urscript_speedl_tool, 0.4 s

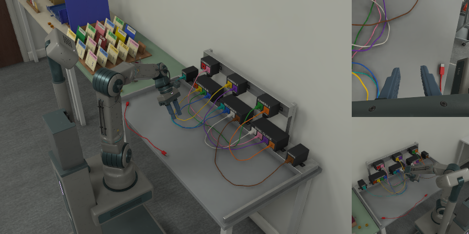R -21 1114 1445, 36 86 -36, -59 -9 -80, 35. Base. Camera 1279, -1 62 79, 100 2 0

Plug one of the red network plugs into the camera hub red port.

speedl(in_tool([-0.078, 0.110, 0.075, -0.36, -0.05, 0.56]), a=5)
rq_move(175)
set_base([0.000, 0.000, 0.000])
